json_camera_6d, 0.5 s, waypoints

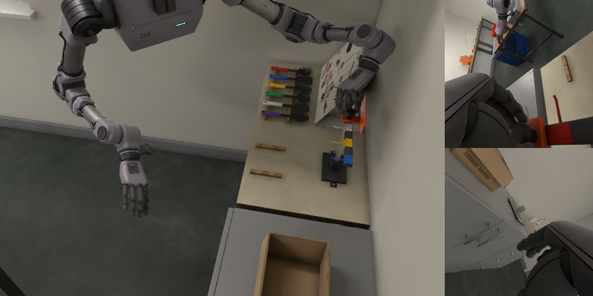R -275 179 1263, -16 95 28, 51 32 -80, 96, tips 15 -12 123, 26 105 124, 5 106 125, -16 106 122, -40 102 103. L 422 -124 1301, 15 93 34, 95 -23 21, 25, tips 15 -28 124, 22 -67 125, 5 -68 125, -12 -42 56, -28 -40 51. Base. Camera 1148, -1 -69 -72
{"right": {"position": [-0.275, 0.179, 1.263], "rotation": [0.842, -0.014, 0.539, 0.514, 0.321, -0.795], "gripper": 0.096, "thumb": [0.015, -0.012, 0.123], "index": [0.026, 0.105, 0.124], "middle": [0.005, 0.106, 0.125], "ring": [-0.016, 0.106, 0.122], "little": [-0.040, 0.102, 0.103]}, "left": {"position": [0.422, -0.124, 1.301], "rotation": [-0.271, -0.295, 0.916, 0.951, -0.230, 0.208], "gripper": 0.025, "thumb": [0.015, -0.028, 0.124], "index": [0.022, -0.067, 0.125], "middle": [0.005, -0.068, 0.125], "ring": [-0.012, -0.042, 0.056], "little": [-0.028, -0.040, 0.051]}, "base": [0.000, 0.000, 0.000]}

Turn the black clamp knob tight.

{"right": {"position": [-0.275, 0.180, 1.263], "rotation": [0.842, -0.014, 0.539, 0.514, 0.320, -0.795], "gripper": 0.096, "thumb": [0.015, -0.012, 0.123], "index": [0.026, 0.105, 0.124], "middle": [0.005, 0.106, 0.125], "ring": [-0.016, 0.106, 0.122], "little": [-0.040, 0.102, 0.103]}, "left": {"position": [0.422, -0.122, 1.302], "rotation": [-0.790, 0.026, 0.613, 0.452, -0.650, 0.611], "gripper": 0.032, "thumb": [0.015, -0.024, 0.124], "index": [0.022, -0.071, 0.125], "middle": [0.005, -0.073, 0.124], "ring": [-0.012, -0.041, 0.057], "little": [-0.028, -0.039, 0.052]}, "base": [0.000, 0.000, 0.000]}
